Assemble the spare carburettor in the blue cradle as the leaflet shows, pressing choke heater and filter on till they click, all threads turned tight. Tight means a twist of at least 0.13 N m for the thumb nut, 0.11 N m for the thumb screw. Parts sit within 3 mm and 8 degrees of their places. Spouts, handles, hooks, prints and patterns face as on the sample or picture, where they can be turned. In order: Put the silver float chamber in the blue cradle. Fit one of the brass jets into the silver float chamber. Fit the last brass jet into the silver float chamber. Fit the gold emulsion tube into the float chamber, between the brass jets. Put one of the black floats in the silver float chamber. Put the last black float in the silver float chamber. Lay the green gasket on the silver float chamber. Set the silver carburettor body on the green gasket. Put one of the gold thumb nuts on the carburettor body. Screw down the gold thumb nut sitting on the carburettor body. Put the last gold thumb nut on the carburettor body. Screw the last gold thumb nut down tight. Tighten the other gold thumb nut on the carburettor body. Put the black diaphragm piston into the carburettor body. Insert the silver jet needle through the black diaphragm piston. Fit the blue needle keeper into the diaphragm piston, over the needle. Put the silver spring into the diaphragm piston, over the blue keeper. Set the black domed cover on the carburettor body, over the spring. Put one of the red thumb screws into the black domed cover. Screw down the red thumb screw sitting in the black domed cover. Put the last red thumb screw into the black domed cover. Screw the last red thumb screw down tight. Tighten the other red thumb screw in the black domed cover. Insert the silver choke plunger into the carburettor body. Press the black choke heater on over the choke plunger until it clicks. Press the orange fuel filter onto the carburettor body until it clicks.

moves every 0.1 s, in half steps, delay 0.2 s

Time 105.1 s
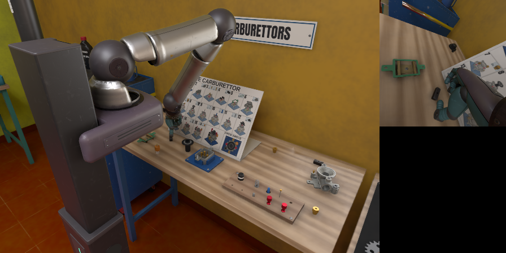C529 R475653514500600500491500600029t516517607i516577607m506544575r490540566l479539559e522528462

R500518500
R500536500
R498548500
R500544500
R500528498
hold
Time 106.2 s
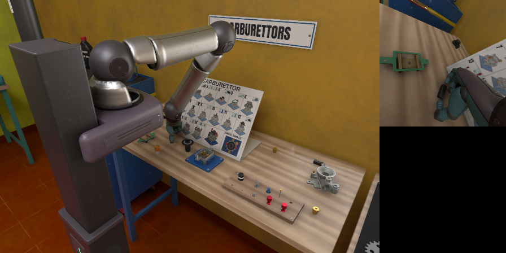C529 R475662515500600500491500600025t516519607i517574608m506544575r490540566l479539559e523537463

Ri500495500
Rt500498500i500499500
Rt500500499i500499499m500500499r500500499l500500499
Rt500503498i501497498m500500497r500500497l501500497
Rt500504499
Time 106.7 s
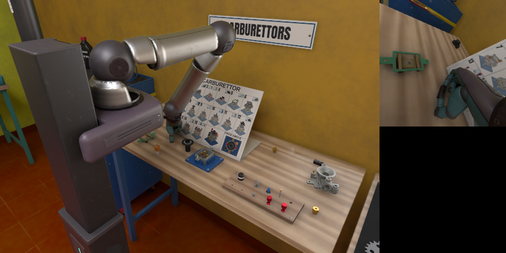C529 R475662515500600500491500600021t517520607i517570608m506544575r490540566l479539559e523537463

Rt500504499i500495499m500500497r500500497l501501497
Ri500495499m500500497r500500497
Rm500500497r500500497l500500498
Rt500504499m500500497r500500497l500500498
hold
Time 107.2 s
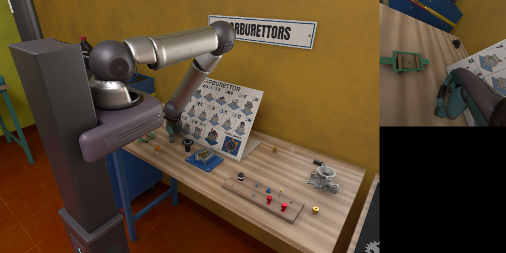C529 R475662515500600500491500600019t517523606i517570607m506544570r490540561l479540555e523537463

R500498498m500500497r500501497l500501498
R500488498502504500500
R500476498502510500500m500500497l500501498e500484498
R502464498500524500500i501494498m500500497r500501499e495474503
R503458493500534500500e493468506
